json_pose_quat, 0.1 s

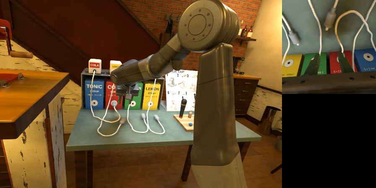R 637 113 108, 50 -6 -87, 12 99 0, 44. Base. Camera -80 311 411, 88 -35 -32, -33 -94 11
{"arm": {"position": [0.637, 0.113, 0.108], "rotation": [0.258, 0.060, 0.964, -0.015], "gripper": 0.044}, "base": [0.000, 0.000, 0.000]}

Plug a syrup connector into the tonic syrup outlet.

{"arm": {"position": [0.608, 0.072, 0.104], "rotation": [0.258, 0.071, 0.963, -0.018]}}
